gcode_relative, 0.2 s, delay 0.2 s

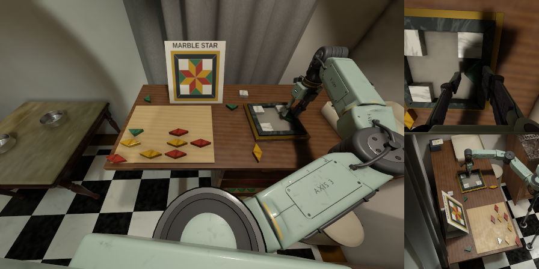R 751 -368 858, 0 0 -100, 18 -98 0, 44. Base. Camera 231 7 1303, 61 6 -79, 10 -100 0

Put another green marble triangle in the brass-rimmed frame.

G91 G1 X10.8 Y44.5 Z7.9 A0.0 B-0.1 C13.1 S44.6
